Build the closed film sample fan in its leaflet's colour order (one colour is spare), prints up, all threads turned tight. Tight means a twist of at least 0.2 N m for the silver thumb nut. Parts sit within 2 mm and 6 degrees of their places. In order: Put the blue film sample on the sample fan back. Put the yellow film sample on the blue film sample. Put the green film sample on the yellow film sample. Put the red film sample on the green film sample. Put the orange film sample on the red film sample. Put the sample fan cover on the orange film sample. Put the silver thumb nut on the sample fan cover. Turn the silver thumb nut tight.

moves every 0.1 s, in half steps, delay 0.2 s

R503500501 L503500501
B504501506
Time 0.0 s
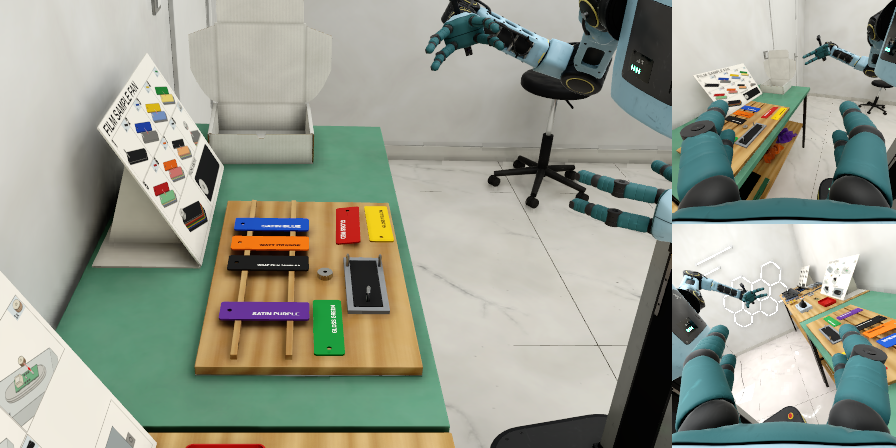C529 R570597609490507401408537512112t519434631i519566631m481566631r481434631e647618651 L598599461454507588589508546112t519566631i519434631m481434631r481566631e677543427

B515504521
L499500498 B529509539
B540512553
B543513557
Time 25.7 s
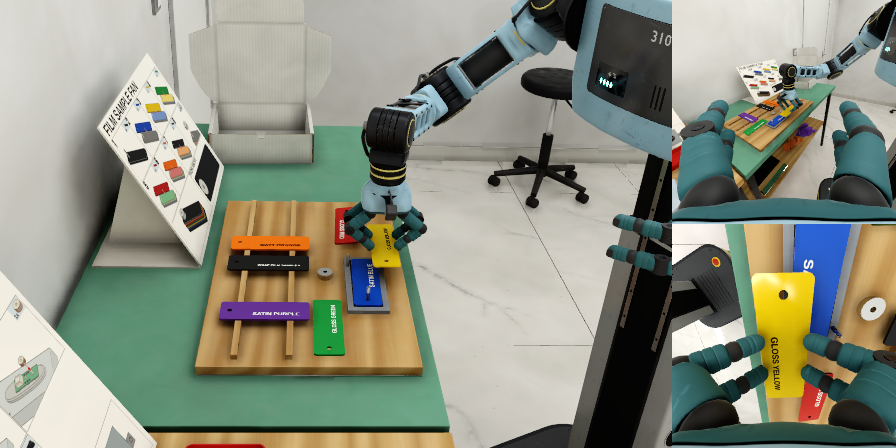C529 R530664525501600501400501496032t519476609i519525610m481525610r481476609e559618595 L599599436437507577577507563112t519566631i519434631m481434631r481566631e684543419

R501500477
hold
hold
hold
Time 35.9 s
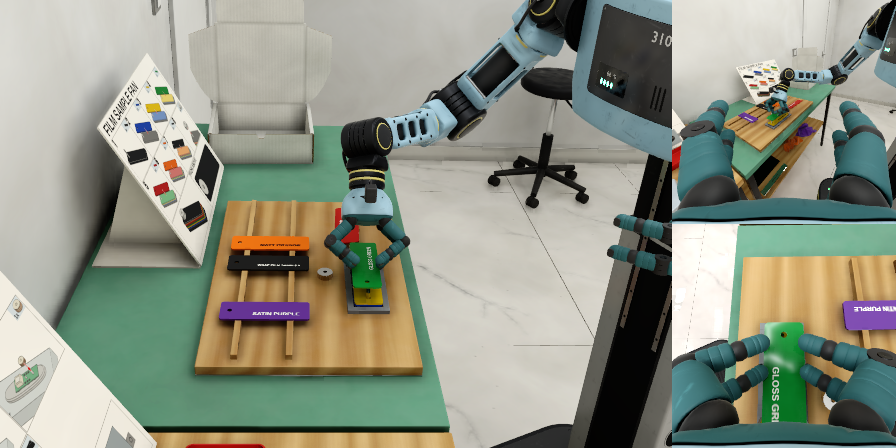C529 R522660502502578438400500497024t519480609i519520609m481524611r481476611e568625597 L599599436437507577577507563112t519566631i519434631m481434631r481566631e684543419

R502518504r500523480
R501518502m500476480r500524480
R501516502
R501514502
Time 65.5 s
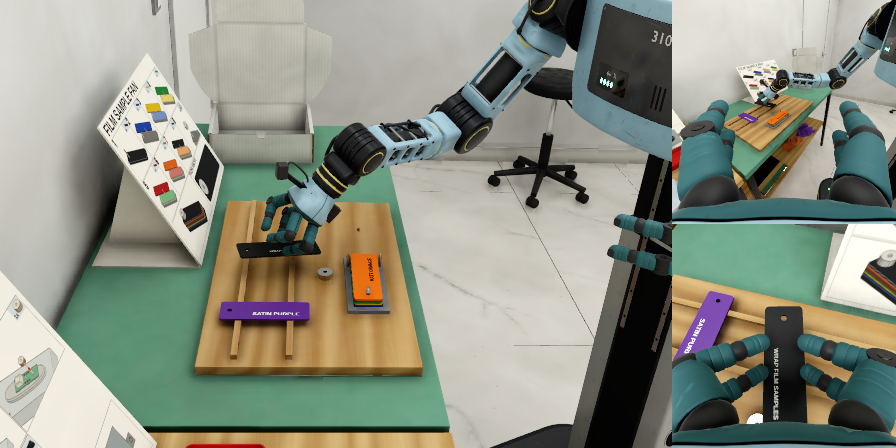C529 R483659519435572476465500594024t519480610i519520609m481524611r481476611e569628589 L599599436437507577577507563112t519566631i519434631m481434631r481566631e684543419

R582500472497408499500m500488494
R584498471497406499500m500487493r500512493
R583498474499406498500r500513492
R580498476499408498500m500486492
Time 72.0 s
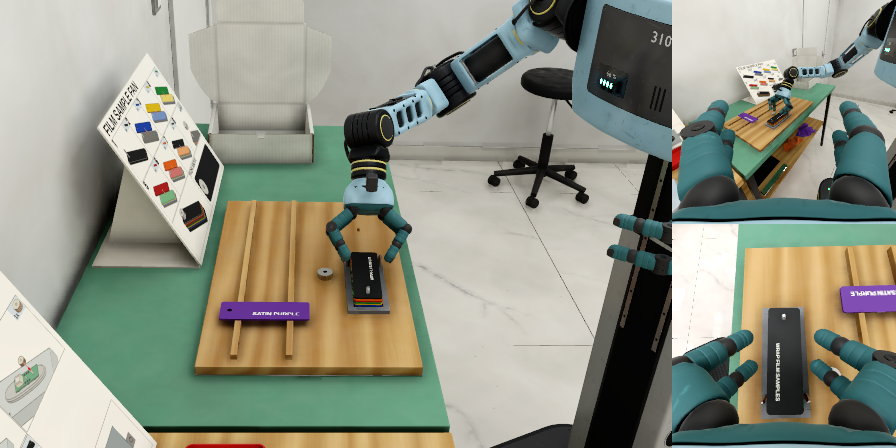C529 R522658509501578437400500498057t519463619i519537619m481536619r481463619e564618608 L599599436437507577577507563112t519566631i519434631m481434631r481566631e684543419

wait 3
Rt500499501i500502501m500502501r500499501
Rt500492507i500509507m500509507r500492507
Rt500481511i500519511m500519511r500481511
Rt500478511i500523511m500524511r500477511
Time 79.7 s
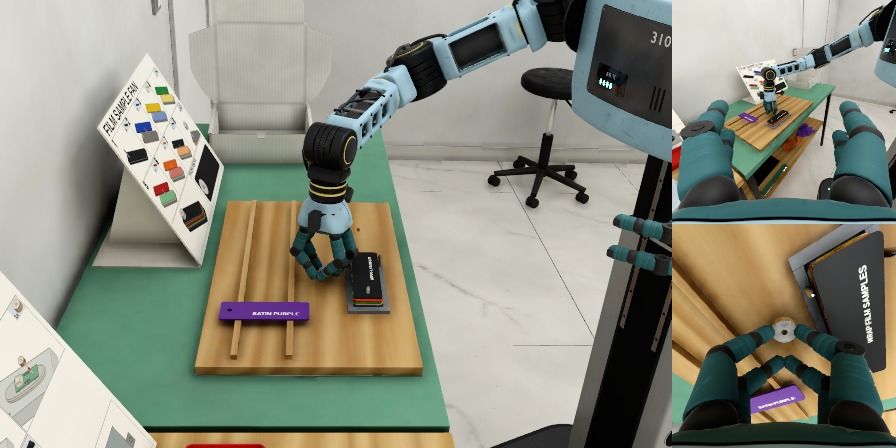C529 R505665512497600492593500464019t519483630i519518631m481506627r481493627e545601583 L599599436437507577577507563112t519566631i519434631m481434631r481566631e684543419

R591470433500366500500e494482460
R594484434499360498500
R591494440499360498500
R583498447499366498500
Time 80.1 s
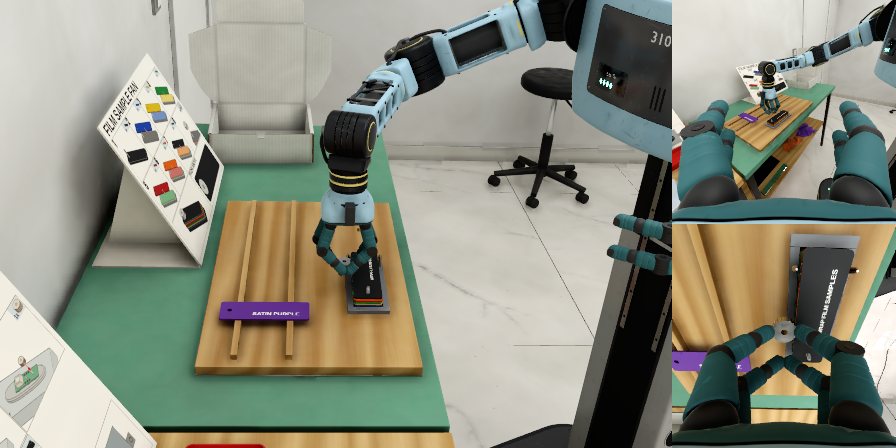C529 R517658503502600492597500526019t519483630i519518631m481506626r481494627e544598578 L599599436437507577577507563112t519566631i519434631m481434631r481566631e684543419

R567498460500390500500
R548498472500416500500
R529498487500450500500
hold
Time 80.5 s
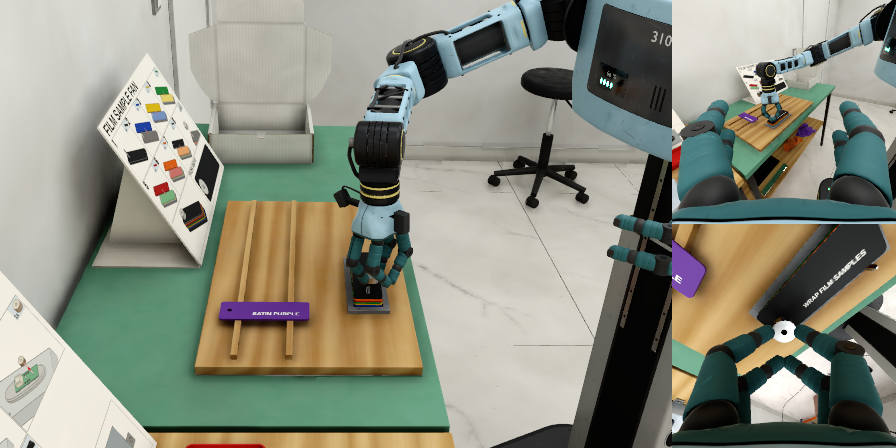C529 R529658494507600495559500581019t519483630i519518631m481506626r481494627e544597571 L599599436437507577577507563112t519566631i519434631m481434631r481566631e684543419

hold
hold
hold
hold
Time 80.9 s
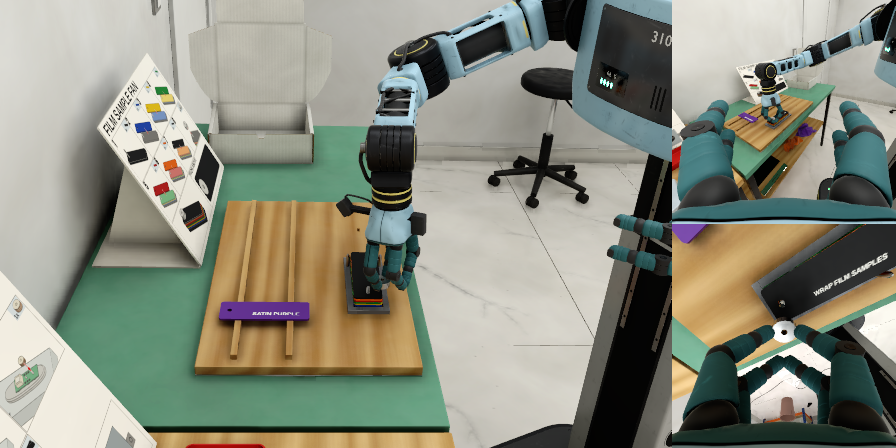C529 R532658493508600496545500589019t519483630i519518631m481506626r481494627e544597570 L599599436437507577577507563112t519566631i519434631m481434631r481566631e684543419

R496500505
R488500507
R479504511
R474506514
R477508512
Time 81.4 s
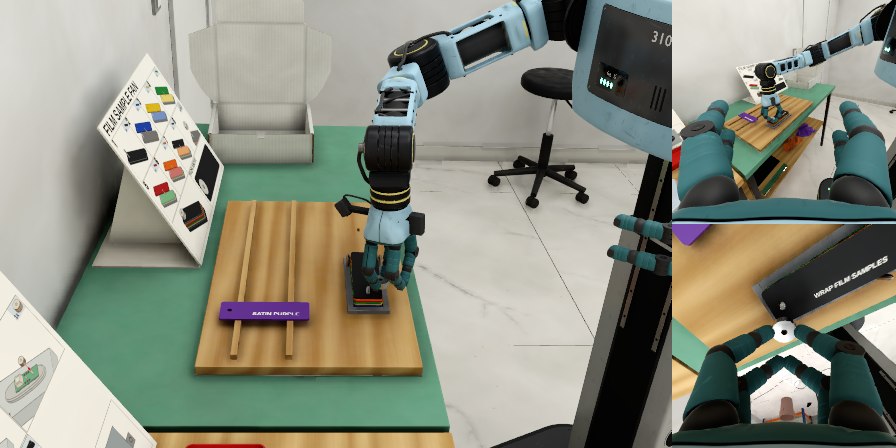C529 R530658494508600496545500589019t519483630i519518631m481506626r481494627e544597570 L599599436437507577577507563112t519566631i519434631m481434631r481566631e684543419

R482508509
R490510507
R496510505
R500510504
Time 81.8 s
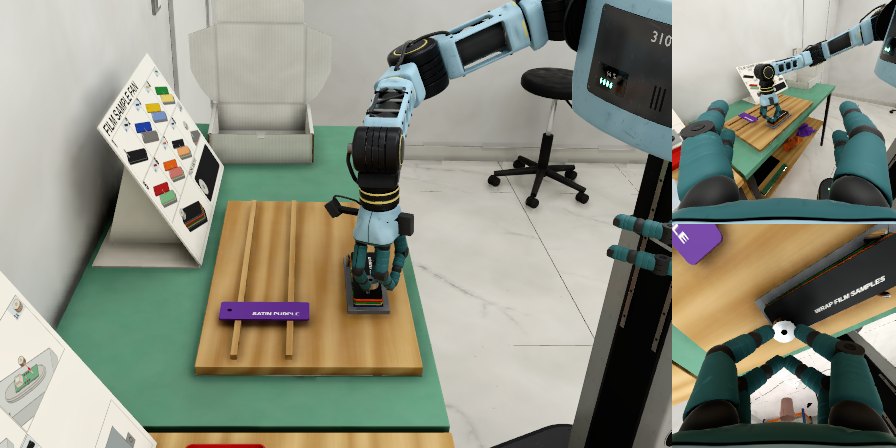C529 R527659495508600496545500589019t519483630i519518631m481506626r481494627e544597570 L599599436437507577577507563112t519566631i519434631m481434631r481566631e684543419

R501510502
R501510502
R501508502
hold
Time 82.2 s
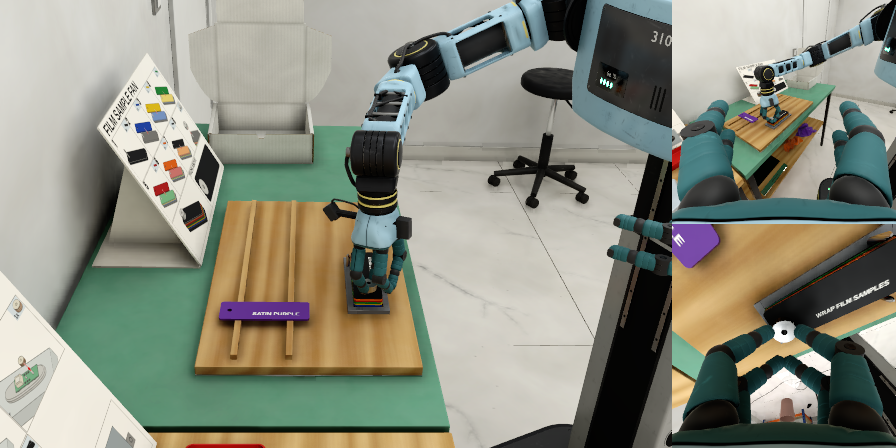C529 R527661495508600496545500589019t519483630i519518631m481506626r481494627e545598570 L599599436437507577577507563112t519566631i519434631m481434631r481566631e684543419

Rt500510497m500495498
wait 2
R499500498500520500500
R495500496500546500500i500482492m500496498r500504498
R491500491498588501500
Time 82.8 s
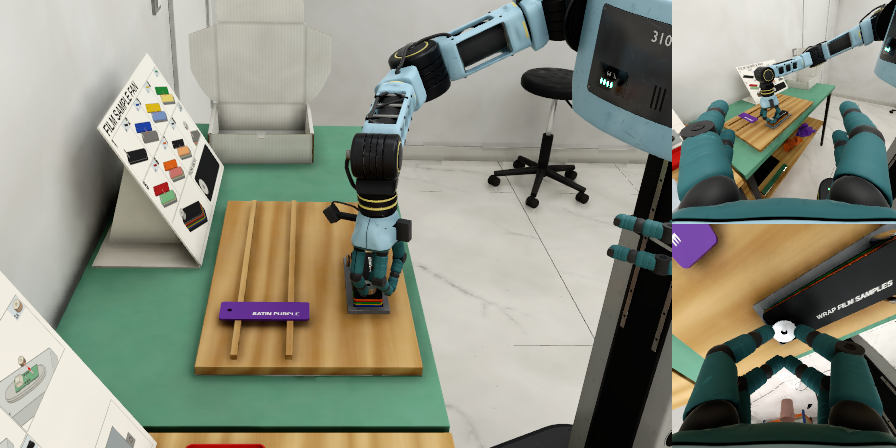C529 R527662495508600496546500589019t519483630i519518631m481506627r481494627e545598570 L599599436437507577577507563112t519566631i519434631m481434631r481566631e684543419

R485500490498622501500t500509497i500483493m500497499r500503499e503508501
R479500491498648501500t500508497r500502499
R477500494499658498500i500483494m500498499
R475500500499664498500i500484494
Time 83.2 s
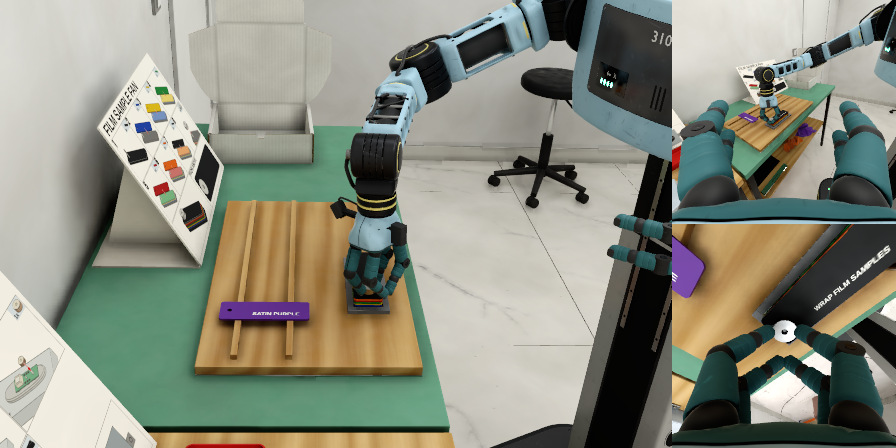C529 R525662494505600493580500559019t518483630i519518631m481506627r481493627e545599570 L599599436437507577577507563112t519566631i519434631m481434631r481566631e684543419

R473500505499666498500
R476500510500666500500
R477500517500666500500i500482493m500497498r500503498
R482500521500666500500
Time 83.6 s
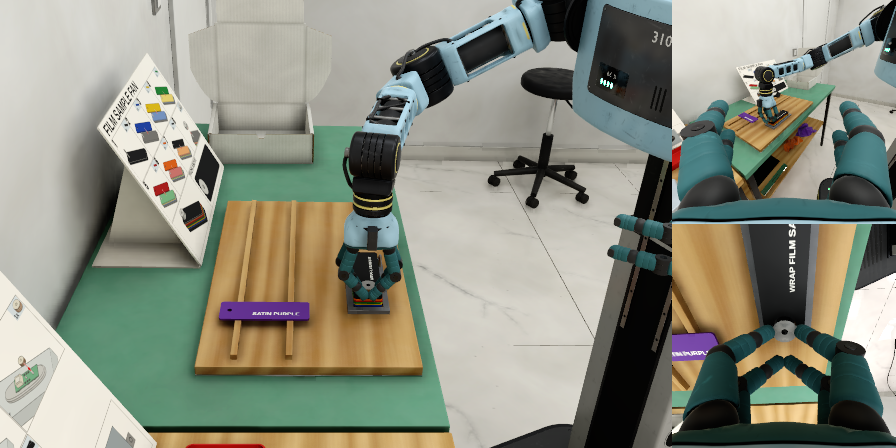C529 R522662493500600492599499488019t518483630i519518631m481507627r481493627e546601570 L599599436437507577577507563112t519566631i519434631m481434631r481566631e684543419

R486502525500666500500e509514500
R490500528501666502500t500509497i500480492m500495498r500505498
R497500529501666502500t500510497m500494498
R502500529501666502500i500479491r500506498
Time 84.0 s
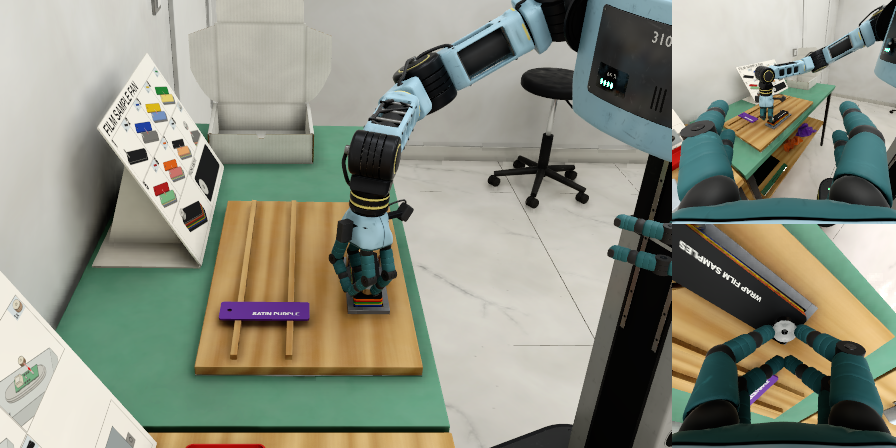C529 R518662496493600496543499410019t518483630i519518631m481506626r481493626e548604571 L599599436437507577577507563112t519566631i519434631m481434631r481566631e684543419

R508500528500666500500i500480491
R513500525500666500500
R518502522500666500500t500510497i500483493m500496498r500504498
R523500517500666500500t500509497i500484494m500497499r500503499
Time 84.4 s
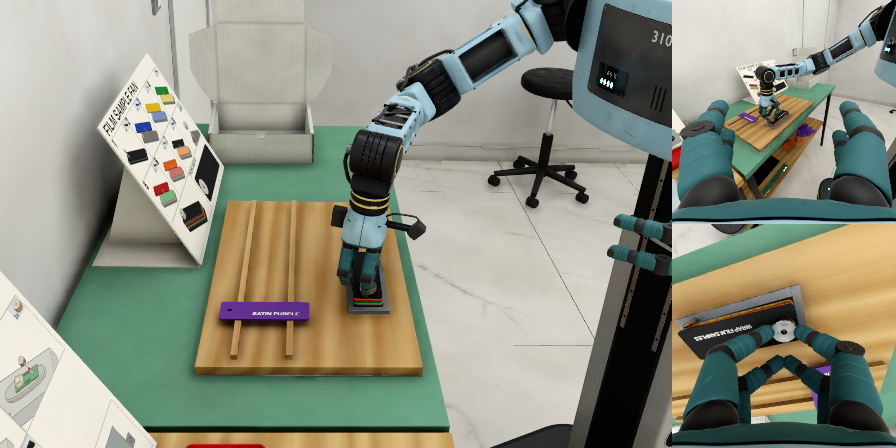C529 R518662499492600502468500405019t518483631i519518630m481506627r481494627e550607570 L599599436437507577577507563112t519566631i519434631m481434631r481566631e684543419

R525500514500666500500i500485494m500498499r500502499e524526485
R529500507500666500500t500508497m500499499r500501499e525526482
R528502501500666500500i500486494e528528480
R527500495500666500500e531528477
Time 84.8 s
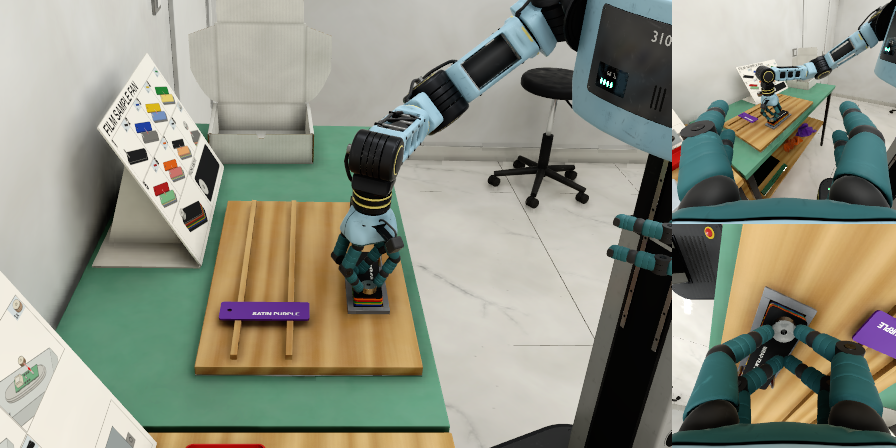C529 R522662502498600508403500476019t518483631i519518630m481506627r481493627e554613568 L599599436437507577577507563112t519566631i519434631m481434631r481566631e684542419

R524500490502666499500t500509497i500484494m500497499r500503499e533526473
R521500484502666499500t500512496i500481492m500494497r500506497
R516500483502660499500t500509497i500485494m500495498r500505498
R511500483500638500500t500503499i500495498m500499499r500501499
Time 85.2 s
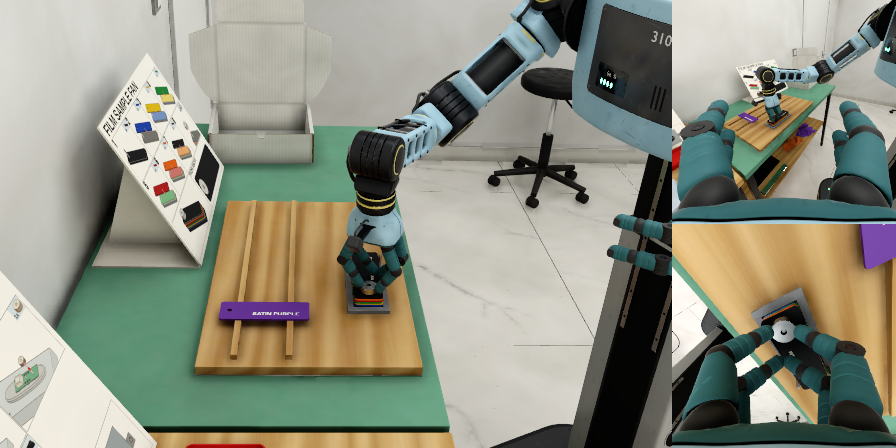C529 R525662501504600506414500551019t518482631i519518630m481507627r481493627e558616566 L599599436437507577577507563112t519566631i519434631m481434631r481566631e684543419

R509500486500608500500t500499500i500501500m500502500r500498500
R504500491500568500500t500496500i500503500m500504500r500496500
Rt500494500i500504500m500505501r500495501
Rt500493500i500506500m500512503r500489503
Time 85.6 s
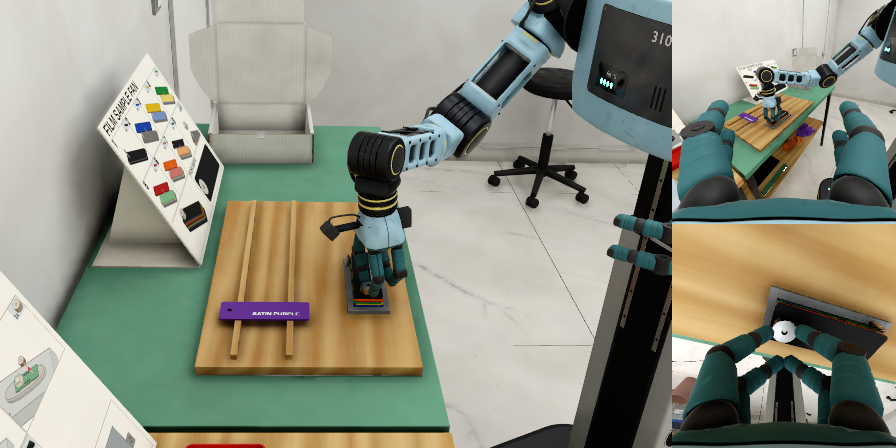C529 R527662498509600501479500598022t518482631i519520630m481507627r481492627e564620561 L599599436437507577577507563112t519566631i519434631m481434631r481566631e684543419

Rt500496500i500506500m500512503r500488503
Ri500502500m500511503r500489503
Rm500507502r500493502
R500498504500496500500m500505501r500495501
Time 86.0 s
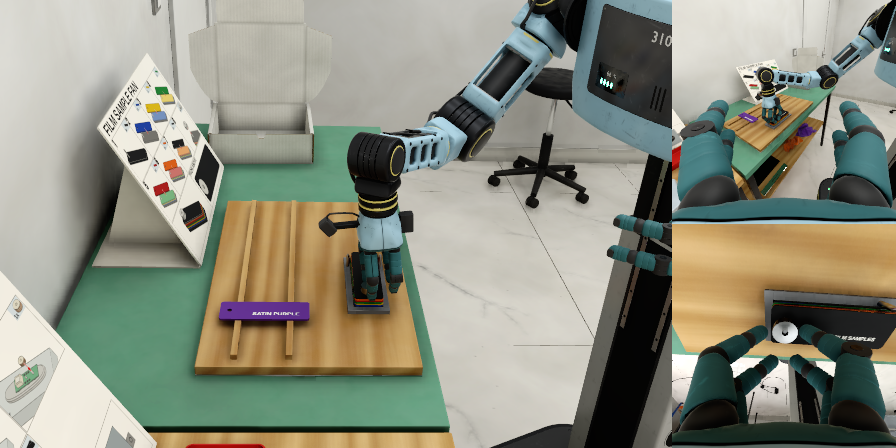C529 R527662498509600501489500599034t518475631i519525630m481518629r481482629e565620561 L599599436437507577577507563112t519566631i519434631m481434631r481566631e684543419

R499498507500480500500i500499501m500503501r500497501
R499496512500454500500
R498494517500416500500
R492494520500382500500e467478522
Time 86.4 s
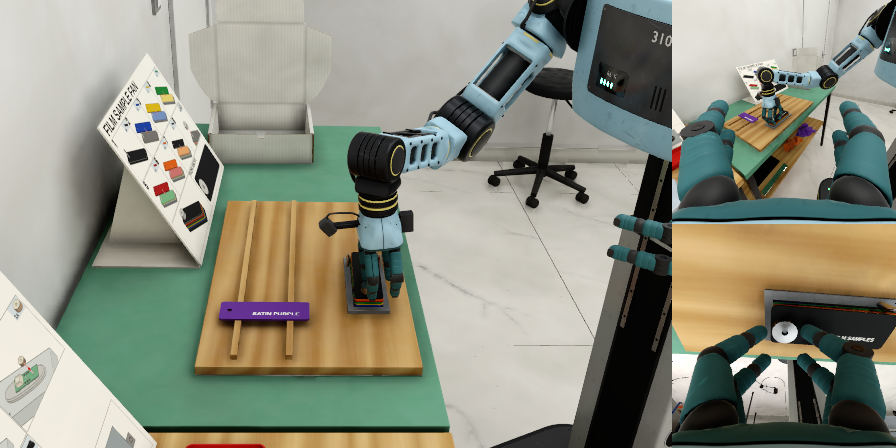C529 R527662498509600501484500599034t518475631i519525631m481524631r481476631e564620561 L599599436437507577577507563112t519566631i519434631m481434631r481566631e684543419

R489494522500358500500
R484496520500348500500
R482498517500344500500
R479498511499342498500
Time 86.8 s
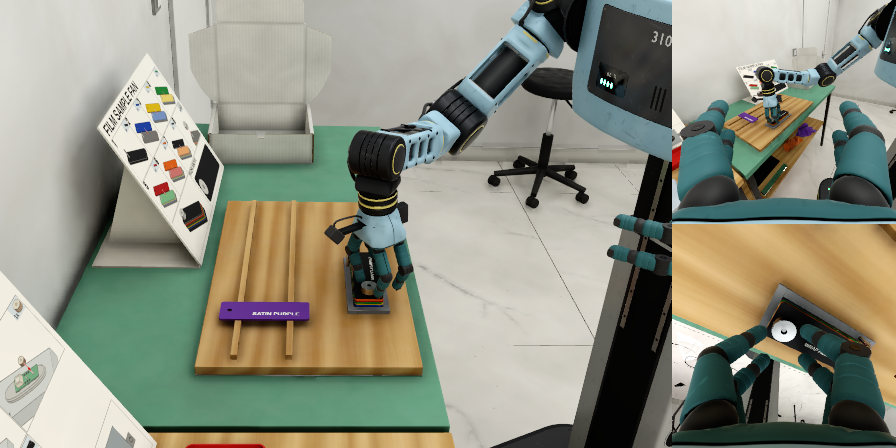C529 R526661501506600506431500572033t518475631i519525631m481524631r481476631e559617564 L599599436437507577577507563112t519566631i519434631m481434631r481566631e684543419

R479500507499340498500
R477500503500340500500
R478500498500340500500
R480498492500340500500e473466512
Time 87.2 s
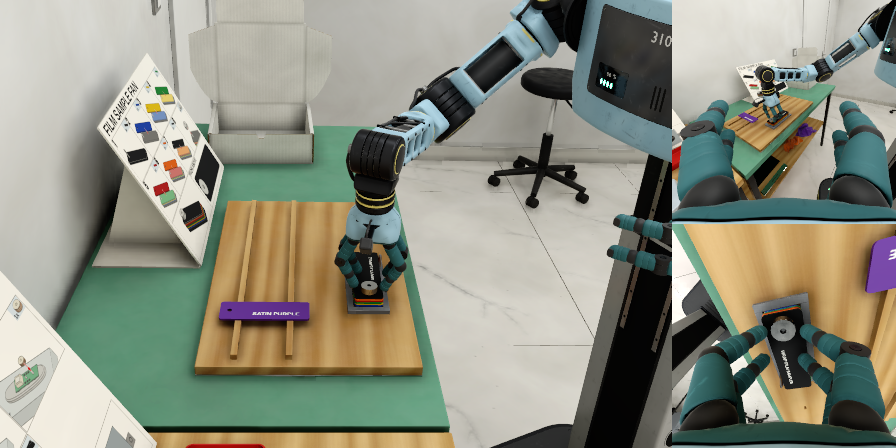C529 R523661502500600508400500496033t518475631i519525631m481524631r481476631e554612567 L599599436437507577577507563112t519566631i519434631m481434631r481566631e684543419

R483498489500340500500
R487498484500340500500
R491498482500340500500
R496498480500340500500
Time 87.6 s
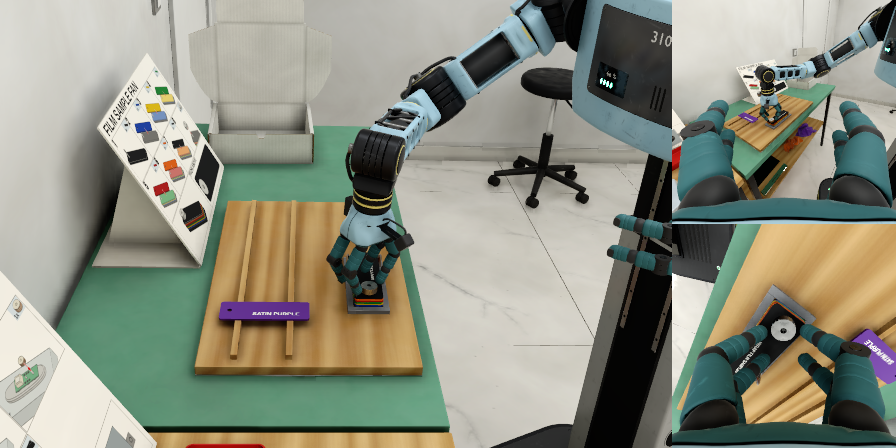C529 R519661500493600505438500422033t518475631i519525631m481524631r481476631e550608569 L599599436437507577577507563112t519566631i519434631m481434631r481566631e684543419

R500498479500340500500
R505498479500340500500
R510500481500340500500
R514498484500340500500
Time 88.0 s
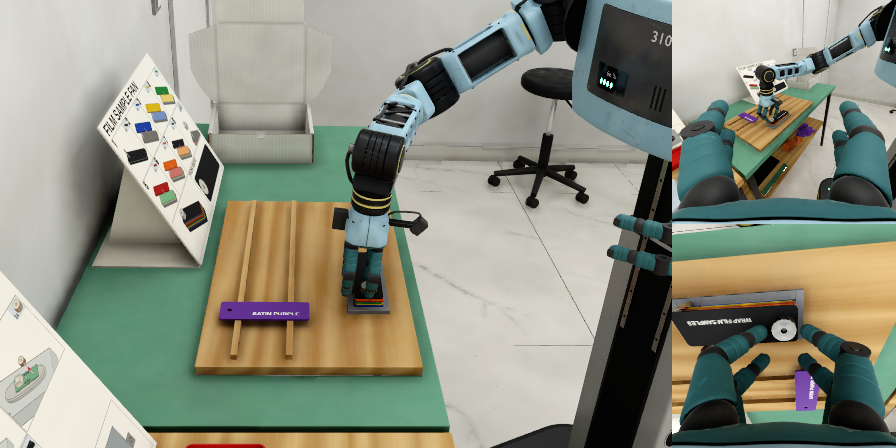C529 R518661497491600499519500402033t518475631i519525631m481524631r481476631e548604570 L599599436437507577577507563112t519566631i519434631m481434631r481566631e684543419

R518498488500340500500
R520498491500340500500
R523498497500340500500
R523500501499340498500e488478499
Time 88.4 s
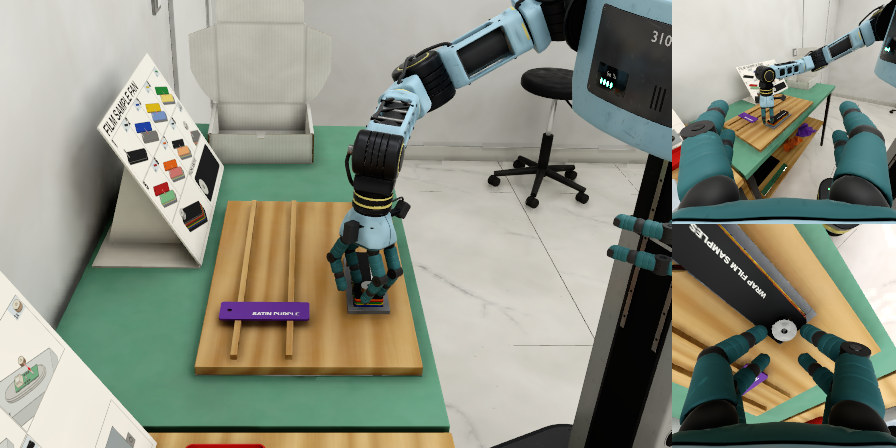C529 R520661494495600493581500441033t518475631i519525631m481524631r481476631e547602571 L599599436437507577577507563112t519566631i519434631m481434631r481566631e684543419

R523498506499340498500
R523498508499346498500t500505501i500494500m500495500r500505500
R519498510500368500500t500510501
R516500512500398500500i500494500m500495500r500505500
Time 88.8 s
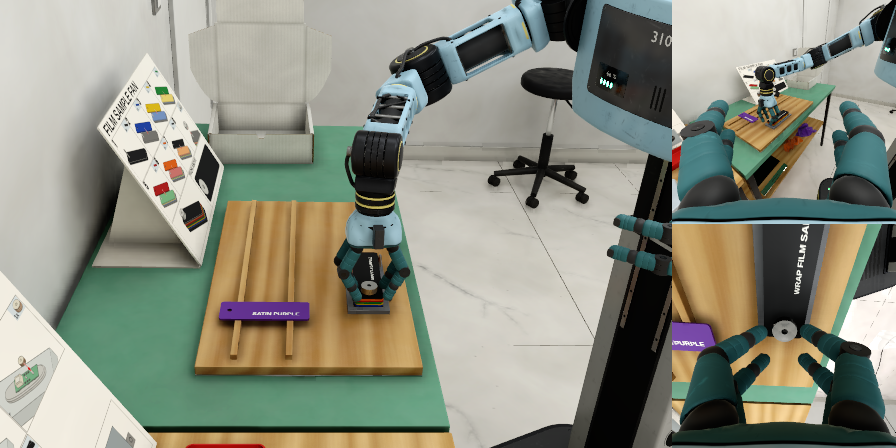C529 R524661493503600492595500532033t518475631i519524631m481524631r481476631e545599571 L599599436437507577577507563112t519566631i519434631m481434631r481566631e684543419

R509498509500436500500i500494500m500495500r500505500
R504498507500470500500t500500499i500499499m500495500r500505500
R501500502500508500500t500504499i500497499m500499500r500501500
R497500499500542500500t500513495i500485494m500488495r500512495
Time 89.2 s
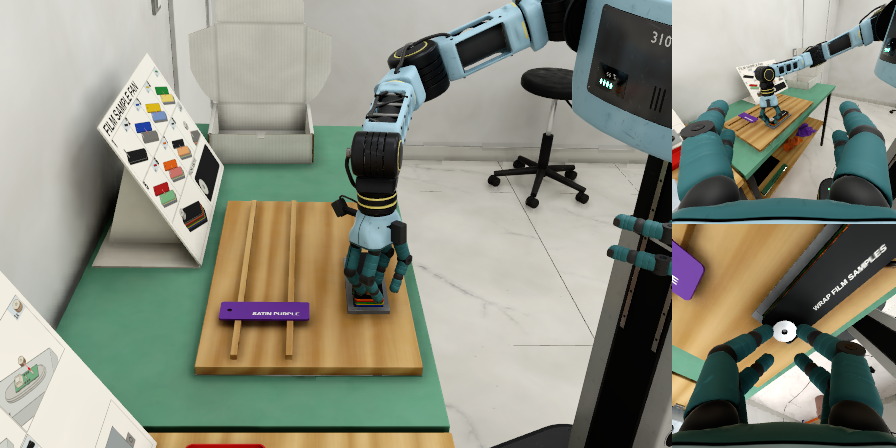C529 R526661495506600495565500576022t518482632i519520632m481518631r481482631e544598571 L599599436437507577577507563112t519566631i519434631m481434631r481566631e684543419

R493500495498586501500t500520492i500474489m500478490r500522490
R486498494498622501500t500523489i500469484m500474486r500526486
R481498494498646501500t500520491i500470486m500484491r500516491
R480500497499660498500t500517493i500473488m500489494r500510494
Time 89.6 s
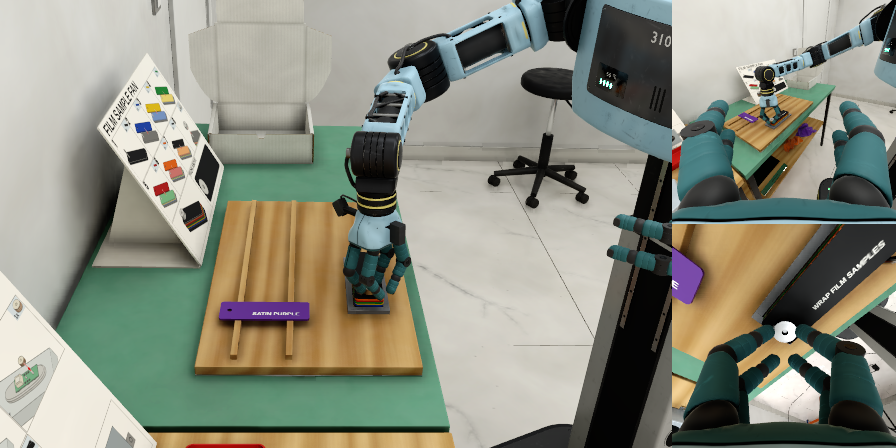C529 R525661494505600493581500558019t518484631i519519631m481506627r481494627e545599571 L599599436437507577577507563112t519566631i519434631m481434631r481566631e684543419

R479504500499664498500t500510496i500482492m500492496r500507496e509514495
R478504505498668501500t500509496i500484493m500494497r500506497e507512496
R478504510498668501500t500508497i500486494m500496498r500505498
R480504513498668501500i500487495r500504499
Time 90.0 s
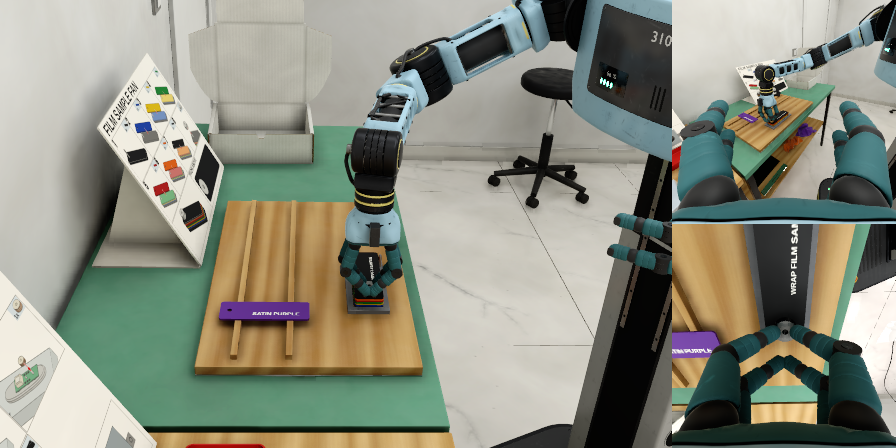C529 R522661494499600492598500480009t518489629i519514629m481505627r481494627e546601571 L599599436437507577577508563112t519566631i519434631m481434631r481566631e684543419

R483504518498668501500t500507498m500497499r500503499
R486506521498668501500i500488496r500503499
R493506524499668503500t500506498i500489496m500498499r500502499
R498506526499668503500i500490496m500499499r500501499
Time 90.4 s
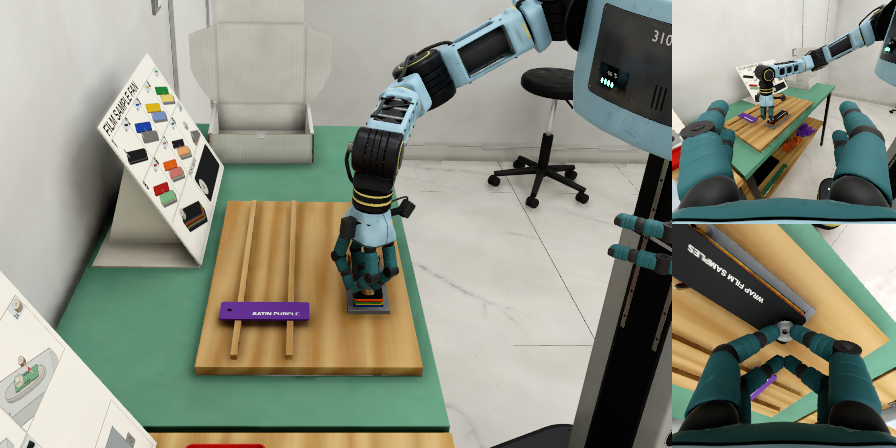C529 R519661496493600496546500411009t519489629i519513629m481506627r481493627e548604570 L600599436437507577577508563112t519566631i519434631m481434631r481566631e684543419

R502506526501668502500t500505499i500492497m500500499r500499500
R509506525501668502500i500493497m500501500e518524491
R512506523501668502500t500504499e518524491
R518506520501668502500
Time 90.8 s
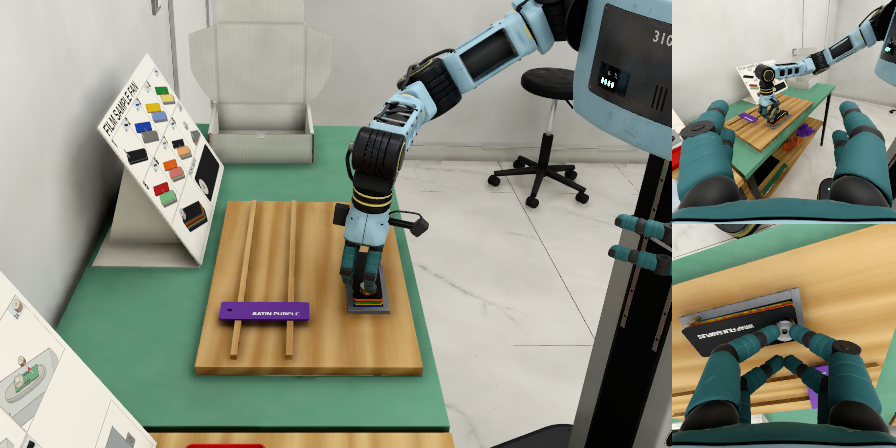C529 R519661499493600503460500408009t519488630i519513630m481507627r481492627e550607569 L600599436437507577577507563112t519566631i519434631m481434631r481566631e684543419

R520506516501668502500i500493498r500499501
R522506511501668502500i500494498m500501501
R524506507501668502500
R524506503502668499500
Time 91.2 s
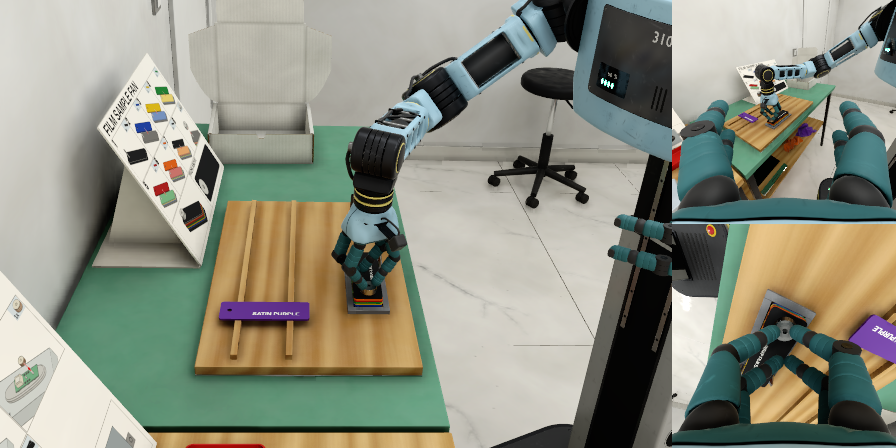C529 R521661501497600508407500462009t519489630i519514630m481508627r481492627e552610568 L599599436437507577577507563112t519566631i519434631m481434631r481566631e684543419

R523506497502668499500t500503499
R520506491502668499500i500495498m500501500r500499500e534526475
R518506486502668499500t500502499e534524475
R515506485502662499500i500496499r500498501
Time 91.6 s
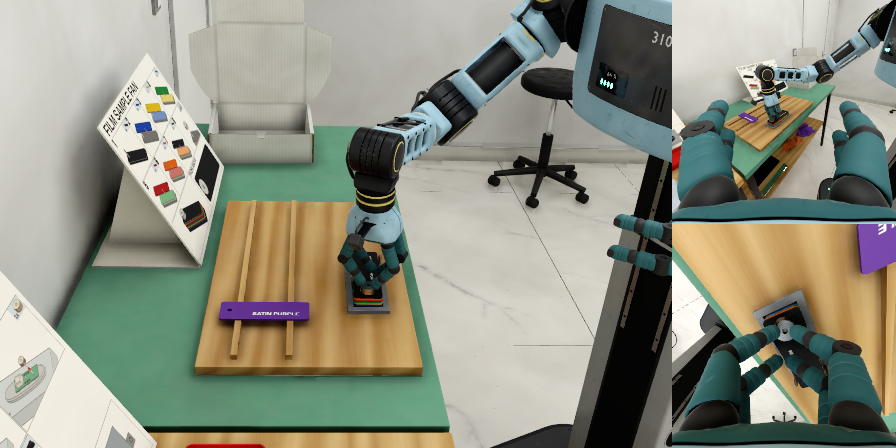C529 R525661501505600506418501558009t519489630i519514630m481509628r481491628e559617564 L599599436437507577577507563112t519566631i519434631m481434631r481566631e684543419

R510506485502640499500t500498500i500499500m500504501r500495501
R508506489502608499500t500492501i500506501m500510502r500490502
R503506494502570499500t500488502i500510502m500514503r500487502
Rt500487502i500512502m500512502r500489502
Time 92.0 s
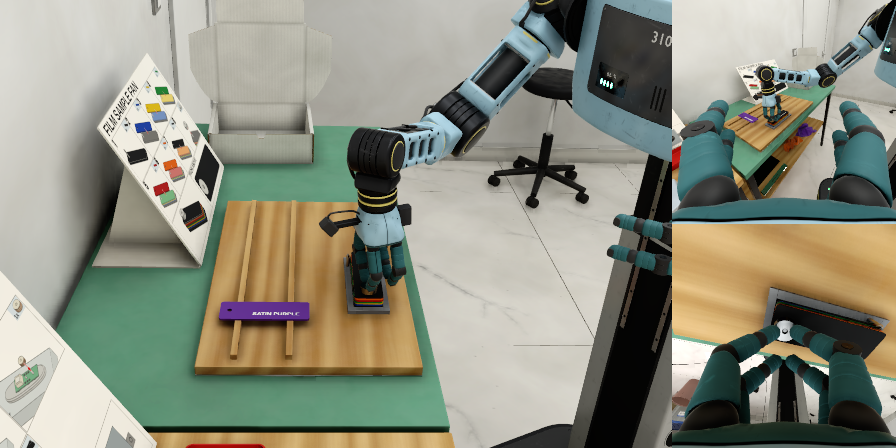C529 R527661498508600501487500599009t519488629i519513629m481511628r481488629e564620561 L599599436437507577577507563112t519566631i519434631m481434631r481566631e684543419

Rt500491501i500514502
Rt500497500i500515503
Ri500515503
Ri500509502
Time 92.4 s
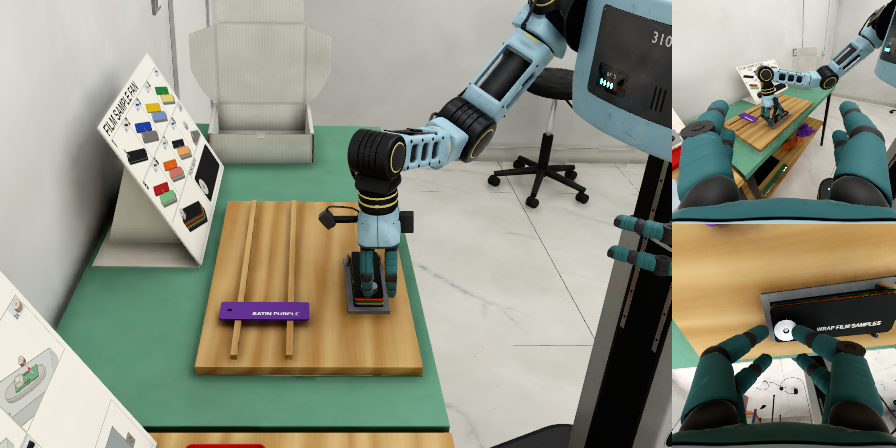C529 R527661497508600500509500600027t519475631i519518629m481523631r481477631e565620560 L599599436437507577577507563112t519566631i519434631m481434631r481566631e684543419

Ri500499500
Ri500496500
R502498504500488500500
R502498508500468500500
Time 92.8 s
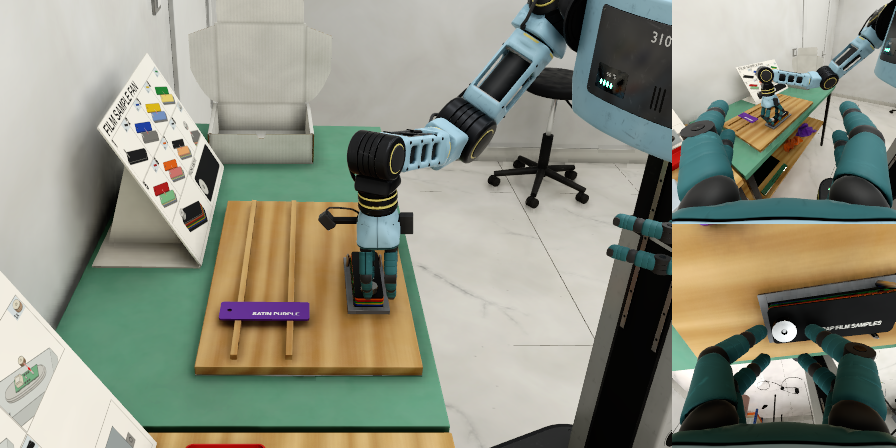C529 R527662497509600500509500600037t519475631i519529632m481524631r481476631e565621560 L599599436437507577577507563112t519566631i519434631m481434631r481566631e684543419

R501498515500434500500i500498499
R500500521498396501500
R494500523497364499500i500499500e464478526
R490500524499346498500
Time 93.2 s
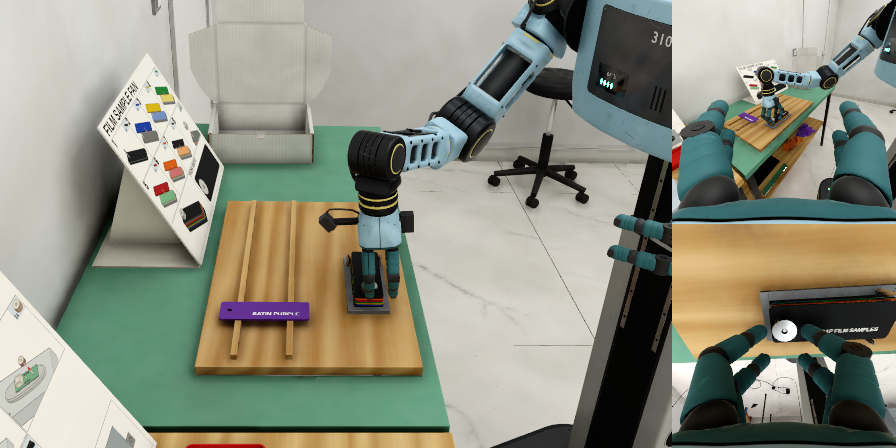C529 R527662498508600501489499599034t519475631i519525631m481524631r481476631e564620561 L599599436437507577577507563112t519566631i519434631m481434631r481566631e684543419

R484500522500338500500
R481498519500336500500
R478498514500336500500
R477498508500334500500
